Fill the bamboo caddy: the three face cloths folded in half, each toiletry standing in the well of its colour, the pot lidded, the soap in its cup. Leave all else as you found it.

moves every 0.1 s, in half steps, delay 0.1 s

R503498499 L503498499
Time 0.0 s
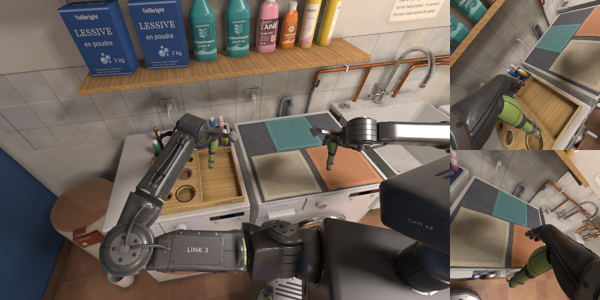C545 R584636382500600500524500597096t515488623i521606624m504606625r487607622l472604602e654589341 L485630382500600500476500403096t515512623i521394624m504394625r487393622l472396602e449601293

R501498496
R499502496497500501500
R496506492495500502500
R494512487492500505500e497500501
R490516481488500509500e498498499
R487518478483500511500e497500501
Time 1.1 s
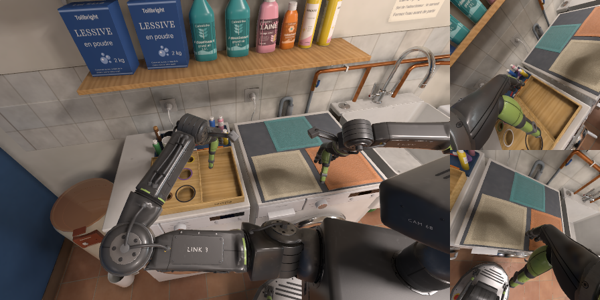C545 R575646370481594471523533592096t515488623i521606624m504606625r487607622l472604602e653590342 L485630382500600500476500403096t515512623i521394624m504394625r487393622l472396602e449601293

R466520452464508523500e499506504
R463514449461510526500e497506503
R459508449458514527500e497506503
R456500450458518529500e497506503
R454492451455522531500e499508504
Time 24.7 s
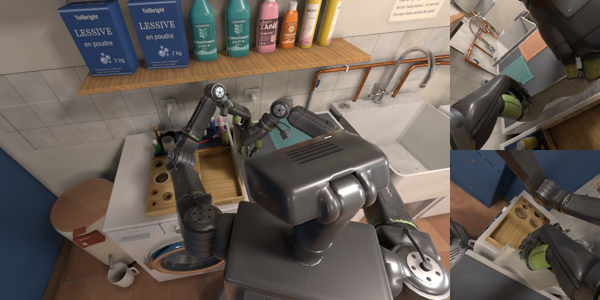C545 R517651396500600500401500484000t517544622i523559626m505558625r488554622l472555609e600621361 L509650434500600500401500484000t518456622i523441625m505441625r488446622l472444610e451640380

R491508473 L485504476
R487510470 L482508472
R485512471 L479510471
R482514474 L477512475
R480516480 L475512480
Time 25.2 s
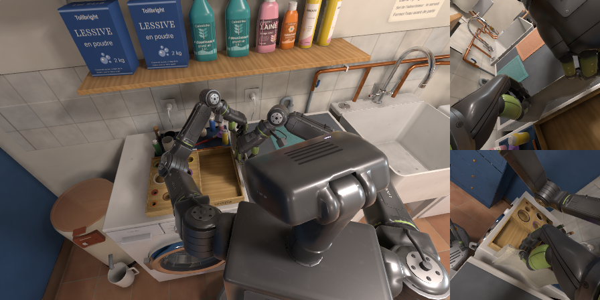C545 R513654389500600500401500484000t517544622i523559626m505558625r488554622l472555609e600623361 L504653428500600500401500484000t518456622i523441625m505441625r488446622l472444610e444644376

R478516486e489492502 L473514486
R476516489e489480502 L471516492
R475516493e482484502 L471516492
R473516492e480484501 L472516494
R474520491e480482501 L470520494
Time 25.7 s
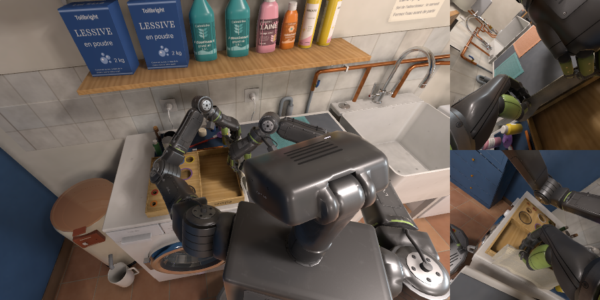C545 R506659388500600500401500484000t517544622i523559626m505558625r488554622l472555609e597621362 L496657425500600500401500484000t518456622i523441625m505441625r488446622l472444610e439646372

R473520492e478484501 L470520494
R473518492e474494501 L470520494
R472518490 L473520492
R474520491 L473520492
R473518492 L472520494
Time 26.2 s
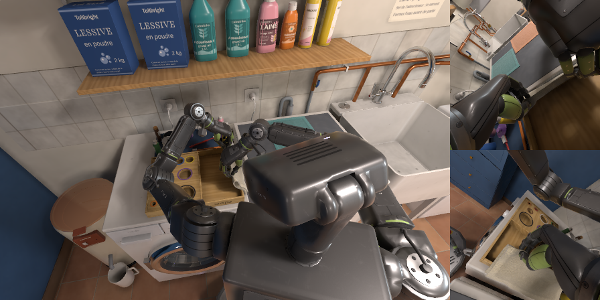C545 R498665386500600500401500484000t517544622i523559626m505558625r488554622l472555609e591619362 L488664424500600500401500484000t518456622i523441625m505441625r488446622l472444610e433648367

R475520493 L472520494
R474520491 L472520494
R476520491 L472520494
R476520491 L473520492
R477516492 L475518493
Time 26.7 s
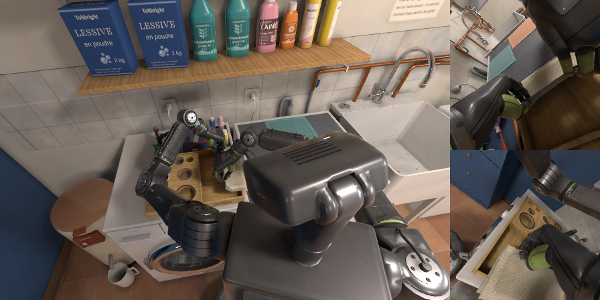C545 R490672385500600500401500484000t517544622i523559626m505558625r488554622l472555609e583623362 L480671423500600500401500484000t518456622i523441625m505441625r488446622l472444610e427650360

R481514493 L481514495
R487512495 L486510497
R491506495 L490508498
R498502495 L494502498
hold
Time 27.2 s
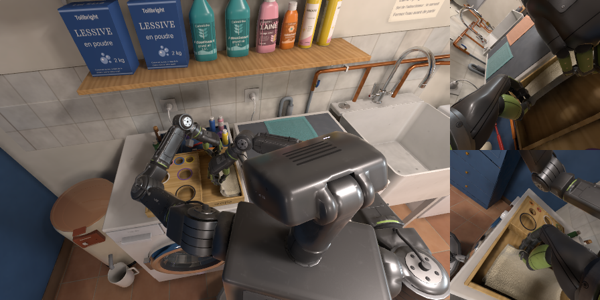C545 R486675384500600500401500484000t517544622i523559626m505558625r488554622l472555609e579625362 L476674422500600500401500484000t518456622i523441625m505441625r488446622l472444610e425650358

hold
hold
R497500497 L496500499
R491504495 L491504497
R486510493 L487508495
R483512494 L482512496
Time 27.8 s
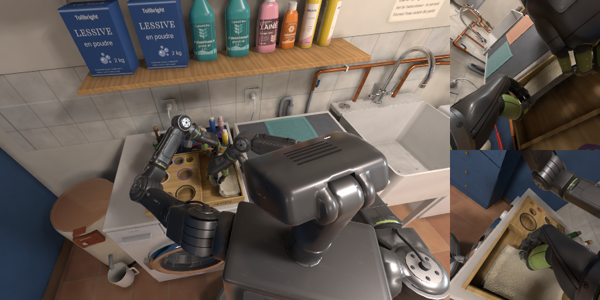C545 R484676384500600500401500484000t517544622i523559626m505558625r488554622l472555609e577626362 L474675422500600500401500484000t518456622i523441625m505441625r488446622l472444610e424650356

R483514494 L482514496
R483514494 L482514496
R484514492 L482514496
R485514495 L484514496
R485516495 L484516496
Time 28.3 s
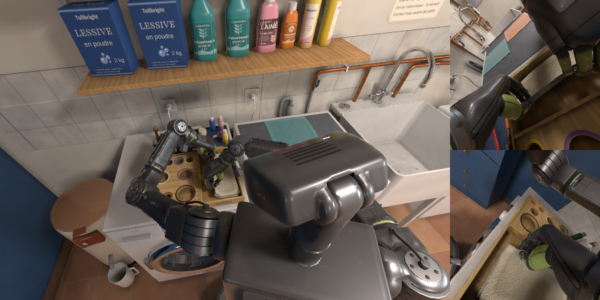C545 R479681383500600500401500484000t517544622i523559626m505558625r488554622l472555609e572628361 L469680421500600500401500484000t518456622i523441625m505441625r488446622l472444610e421651353

R486516493 L484516496
R488514493 L489514496
R493510495 L492508497
R498504495 L496504499
hold
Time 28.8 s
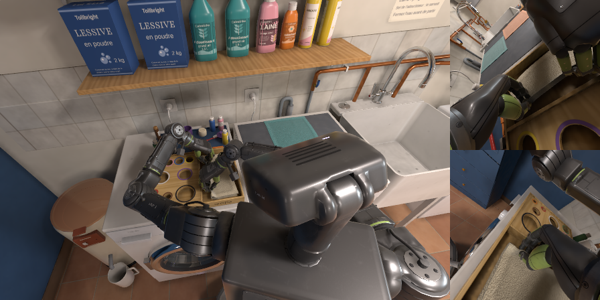C545 R476685383500600500401500484000t517544622i523559626m505558625r488554622l472555609e569631360 L466684421500600500401500484000t518456622i523441625m505441625r488446622l472444610e420651351

R501498496 L501496498
L501496498
Rt502525488i497481493m500492497 Lt501476488i497518493m500509497
R501496496t501518492i497485494m500494497e497510497 Lt500481491i497515495m500507498
Rt501515494i498486495m500495498 Lt500483492i498514495
R503496497t501510496i500489496m500496498r499500500l500501500 L503494499t500489495i499512496m500505497r499499500l500499500
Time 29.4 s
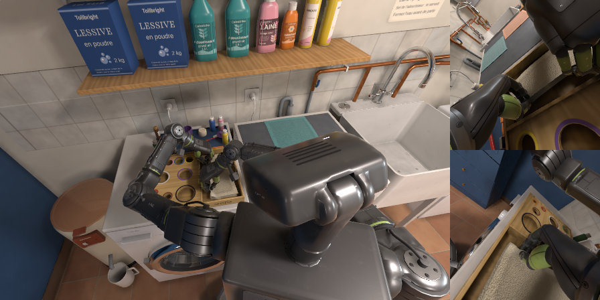C545 R476685383500600500401500484000t516544622i520560626m504558625r488555622l472555609e569632359 L466684420500600500401500484001t517456622i521440626m504441626r488446622l472444610e420651351

R501494496t500498500i501496498m500500499r500504500l500505500 Lt499502500i500504498m500501498r499495500l500495500
Rt499490502i500501499m500503500r500507500l499508500 L500494500t498510503i500499500m500498500r500492500l500494500
Rt499489502l500506500 L500494500t498511503l500494500
Rt499490502i500503500r500504500l500504500 Lt498509502l500496500
R503496499t500493501i500504501m500503501r500504500l501504500 Lt499507500i500497500m500497500r500497500l501495500
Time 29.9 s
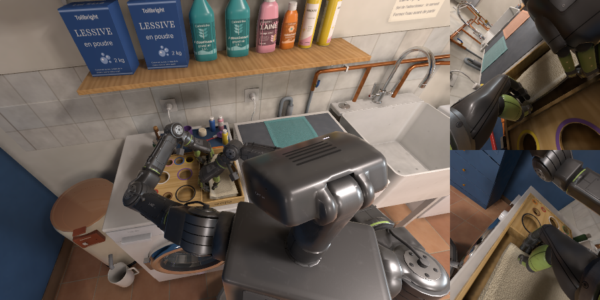C545 R476684383500600500401500484013t515533624i521561625m504561625r487562622l472563609e569632359 L465683421500600501401500484013t515467625i521439625m504439626r488438622l472438610e420651352

Rt500497500 Lt499503500
R503496499 L503496497r500498500
Rm500501500
Rt500498500i500502500m500503500r500502500l500502500 Lt500504500i500498500m500498500r500497500l500498500
R501496496 L501496498
Lt500504500
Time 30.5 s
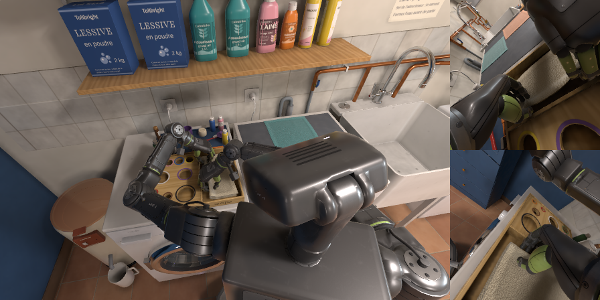C545 R476684383500600500401500484020t515529624i521564626m504565626r487565622l473567610e569632359 L466683421500600500401500484019t515470624i521436625m504435625r488435622l473433610e420651352

Rm500501500 Lt500505500
hold
Rm500501500
Lt500505501
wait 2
R501488498t500499500i500501500m500502500r500501500l500501500 L497488497t500507501i500499500m500499500r500499500l500499500
R501480498t500497500i500503500m500504500r500502500l500503500 L497478497t500509501i500497500m500497500r500498500l500497500
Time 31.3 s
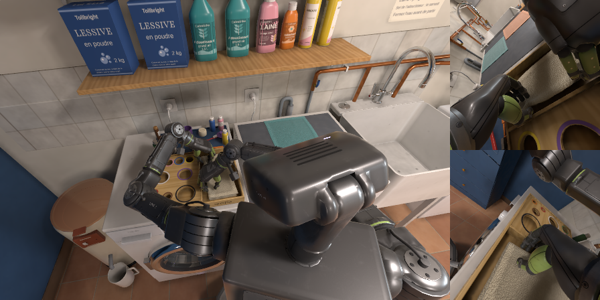C545 R476684383500600500401500484022t515528624i521565626m504566625r487566622l472568610e569631360 L466683421500600500401500484022t515471624i521435625m504434625r488434622l473432610e420651352

R499470496m500503500 L497468497t500509501r500498500
R501464496t500496500i500504500m500503500r500504500l500504500e497472501 L499462497t500511501i500496500m500496500r500496500l500496500
R501458496m500502500 L501456498t500509500
R505456498t500495500i500505500m500504500r500505500l500505500 L506454496t500503500i500495500m500495500r500495500l500495500
R518454496 L520452497t500498500
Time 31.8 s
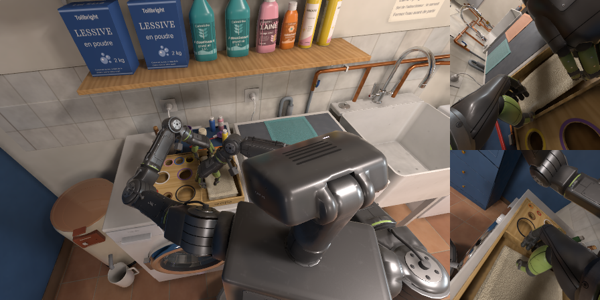C545 R476675382500600500401500484031t514524624i521570626m504570625r487571622l472572610e569625360 L465674421500600500401500484038t515483625i521430625m504430625r488429622l473428610e420647353

R533456497t501495500i500505500m500505500r500505500l500505500 L536454496t500499500i500495500m500495500r500495500l500495500
R546464497 L548462496
R551472495t500496500i500503500m500503500r500503500l500503500 L554472496t500502500i500497500m500497500r500497500l500497500
R551482495m500502500 L553482496
R546492495i500502500m500502500r500502500l500502500e541492504 L549492494t500502500i500498500m500498500r500498500l500498500e509502510
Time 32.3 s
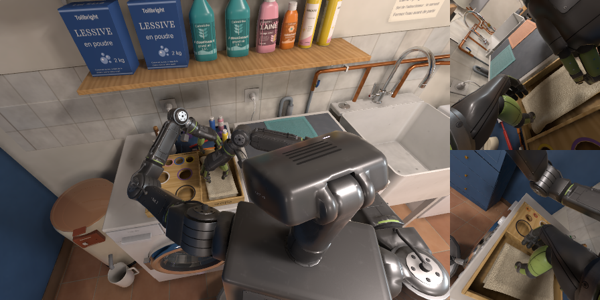C545 R486665382500600500401500484043t515518624i521576626m504576625r487576622l472578610e581621362 L476664420499600500401499484044t515482625i521424625m504424625r487423622l473422610e425647359

R544498495t500499500 L548496496e517506517
R546498495t500498500i500502500m500502500r500502500l500502500 L548498496t500502500i500498500m500498500r500498500l500498500
R548498496 L550498497
R550500497t500498500i500502500m500502500r500502500l500502500 L550498497t500502500i500498500m500498500r500498500l500498500
R550500497m500501500 L552498497
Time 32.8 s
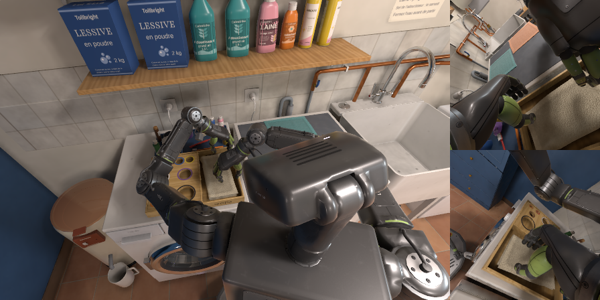C545 R498665381500600500401500484048t515515624i521578626m504578625r487579622l472581610e592620362 L488664420500600500401500484048t515485625i521422625m504422626r487421622l472419610e429649363

R550500497t500498500i500502500m500501500r500502500l500502500 L552498497t500502500i500498500r500498500l500498499
R550500497m500501500e543502494 L554498496i500499500m500499500
R552500497t500498500m500502500r500502500l500502500e543498494 L554498496t500502500i500498500m500498500r500498500l500498500
R554500498 L554500496i500499500r500499500
R554502498t500498500i500502500m500502500r500502500l500501500 L556500497t500502500i500498500r500499500l500499500
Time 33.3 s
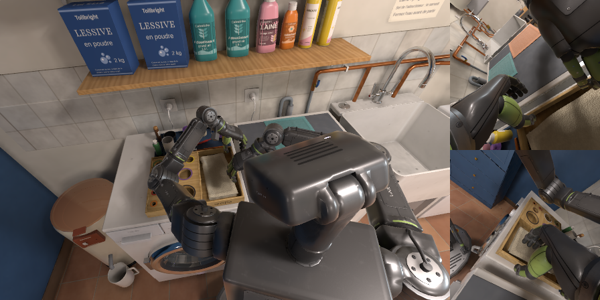C545 R513665381500600500401500484052t515513624i521580626m504581625r487581622l472584610e607621360 L504665419500600500401500484053t515487625i521419625m504419626r487419622l472416609e439651370

R556504499 L556502497i500499500r500499500
R556504499l500501500 L556502499i500499500m500499500l500499500
R549502499m500501500 L552502497i500499500r500499500
R541502498t500499500i500501500r500501500 L543502498t500501500m500499500r500499500l500499500
R532502499e525496490 L532502499
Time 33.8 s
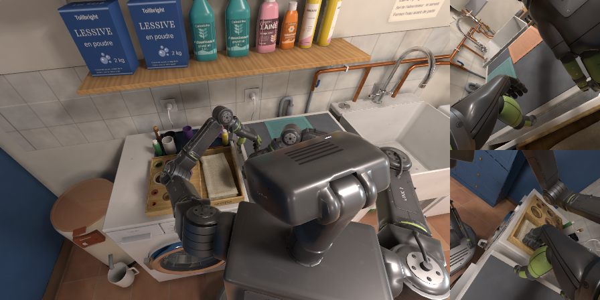C545 R527667381500600500401500484056t515512624i521582626m504582625r487583622l472585610e619624355 L519666419500600500401500484056t515488625i521418625m504418625r487417622l472415609e448653374

R522502497e517496493 L522500497e513504505
R512500496 L512498496e506498502
hold
hold
hold
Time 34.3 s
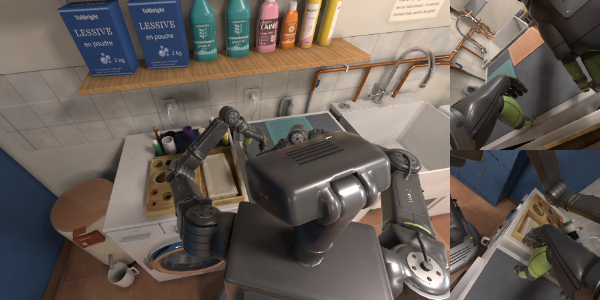C545 R531667381500600500401500484057t515511624i521583626m504583625r487583622l472585610e621623354 L522667419500600500401500484057t515489625i521417625m504418625r487417622l472415609e450653375

L501498498
hold
hold
L501500498
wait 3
B501498500
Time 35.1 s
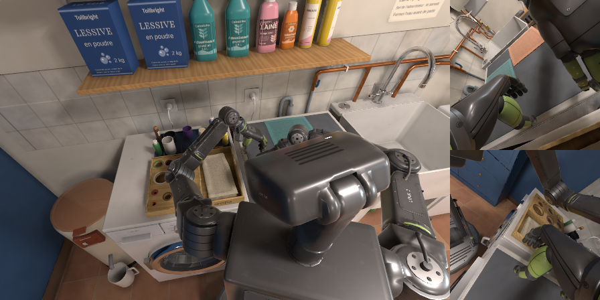C545 R531667381500600500401500484057t515511624i521583626m504583625r487583622l472585610e621623354 L522667420500600500401500484057t515489625i521417625m504418625r487417622l472415609e450653375

B504492500
R503498499 B507483500
B511473500
B515465500
B518457500
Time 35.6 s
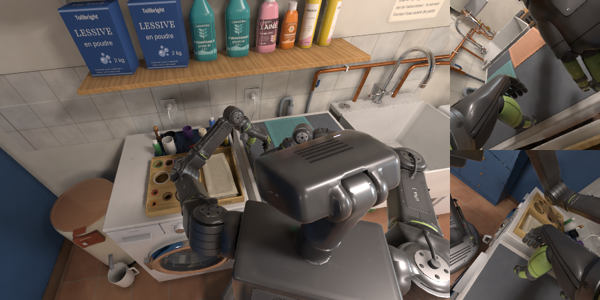C545 R538667382500600500401500484057t515511624i521583626m504583625r487583622l472585610e629624355 L529667421500600500401500484057t515489625i521417625m504418625r487417622l472415609e458653376

B521451500
B523446501
B525443501
B526440500
B526439500
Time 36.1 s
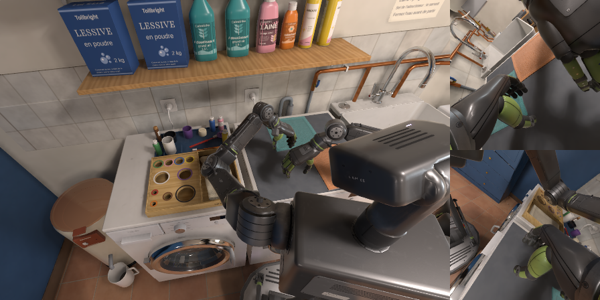C545 R568667387500600500401500484057t515511624i521583626m504583625r487583622l472585610e658623361 L559667426500600500401500484057t515489625i521417625m504418625r487417622l472415609e487653381

B526439500
B525441500
B524443501
B522447501
B520453500
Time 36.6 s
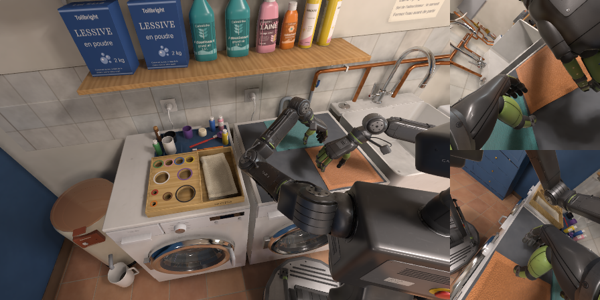C545 R607667394500600500401500483057t515511624i521583626m504583625r487583622l472585610e700623368 L598667432500600500401500484057t515489625i521417625m504418625r487417622l472415609e528653388

B517460500
B514467500
B510476500
B506485500
B503493500
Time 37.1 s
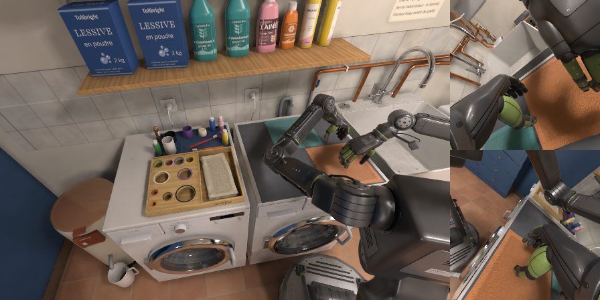C545 R628667397499600500401499484057t515511624i521583626m504583625r487583622l472585610e717623371 L619667435500600500401499484057t515489625i521417625m504418625r487417622l472415609e546653391

hold
hold
hold
hold
hold
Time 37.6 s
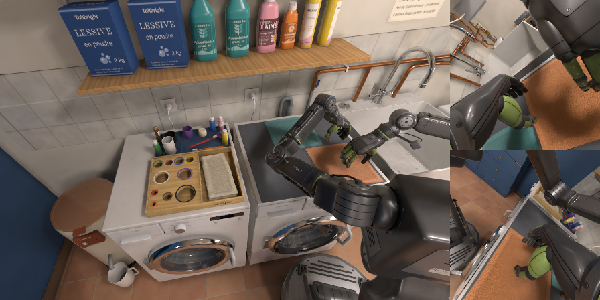C545 R627667397500600500401500483057t515511624i521583626m504583625r487583622l472585610e718623371 L618667436500600500401500484057t515489625i521417625m504418625r487417622l472415609e546653391

hold
hold
hold
R503506497 L503504497
R507514498 L507514498
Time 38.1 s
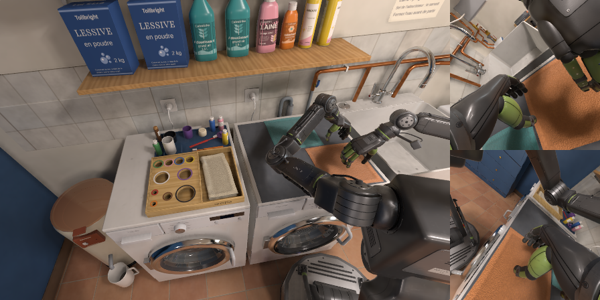C545 R628668397500600500401500483057t515511624i521583626m504583625r487583622l472585610e718623371 L619667436500600500401500484057t515489625i521417625m504418625r487417622l472415609e546653391

R511522500 L511524498
R513530500 L513528498
R513534498 L513532498
R513534498 L513532498
R511530498 L513530498
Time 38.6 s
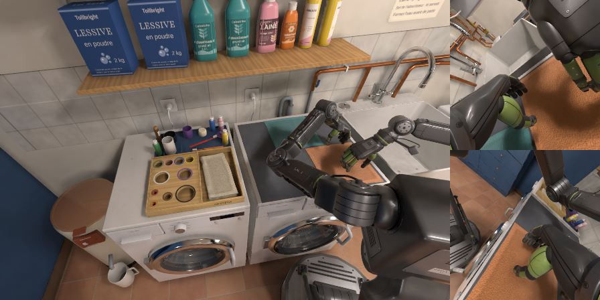C545 R631677397500600500401500483057t515511624i521583626m504583625r487583622l472585610e720629369 L622676436500600500401500484057t515489625i521417625m504418625r487417622l472415609e548657389

R511528500 L511528498
R509524499 L510526497
R507522498 L507522498
R505520498 L505518498
R503516497e500500500 L503516497
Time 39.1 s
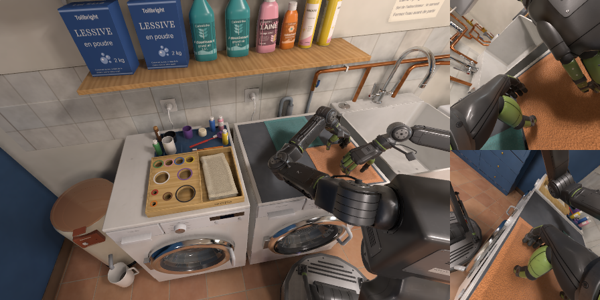C545 R633684398500600500401500483057t515511624i521583626m504583625r487583622l472585610e721633368 L624683436500600499401500483057t515489625i521417625m504418625r487417622l472415609e549660388

R503514499 L503514497
R503512499 L503512499
R501512496 L501510498
R501508498 L501508498
R501506498 L501506498
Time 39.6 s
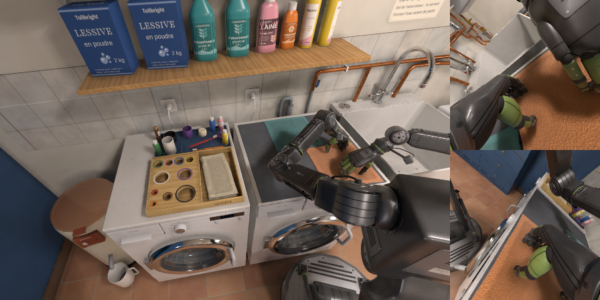C545 R633688398500600500401500483057t515511624i521583626m504583625r487583622l472585610e721634368 L624687436500600500401500484057t515489625i521417625m504418625r487417622l472415609e549662387

R501504498 L501504496
R501502498 L501502496
L501502498m500499500
hold
Rt501500500i500500499 Lt500500499
hold
Li500499500
Rt500501500i500499500r500495500l501496500 Lt500499500i500501500r500504500l500504500
Rt500507500i500496501m500498500r500493500l501494500 Lt501493500i500503500m500502500r500506500l500506500
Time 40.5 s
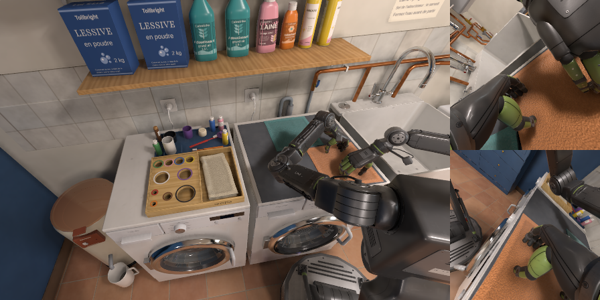C545 R633688398500600500401500483057t515510624i521583625m504583625r487583622l472585610e721635368 L624688436500600500401500483057t515490624i521417625m504418625r487417622l472415609e549662387

Rt501513499i500493500m500497499 Lt501487500i500506500m500503500
Rt501516499i499492500m500496500 Lt501485499i500508500m500504500
Rt501517498i499491499m500494499r500498500l500497500 Lt501485498i500509499m500506499r500503500l500503500
Rt501514498i500492499m500493500r500496500l500496500 Li500508499m500507499r500505500l500505500
Rt501508499m500493500r500494500l500494500 Lt500495499r500506500l500506500
